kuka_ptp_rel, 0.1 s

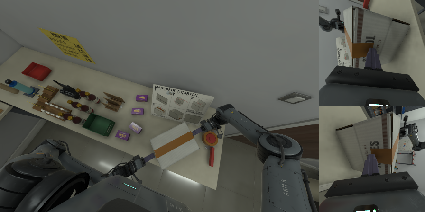R joints 70 23 -125 54 -63 70 69, 377 -172 147, -65 61 -45, -33 31 89, 0. L joints -2 47 -103 118 55 -7 99, 147 44 147, 65 -61 -45, -33 31 -89, 0. Torso joints 613. Base. Camera 212 19 900, 34 12 -93, 34 -94 0

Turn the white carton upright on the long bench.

R: PTP_REL {A1 -0.59, A2 0.50, A3 1.08, A4 0.70, A5 0.02, A6 -0.82, A7 0.29}
R: GRIP(0.2)
L: PTP_REL {A1 0.43, A2 -0.17, A3 0.26, A4 -0.44, A5 -0.63, A6 0.06, A7 0.62}
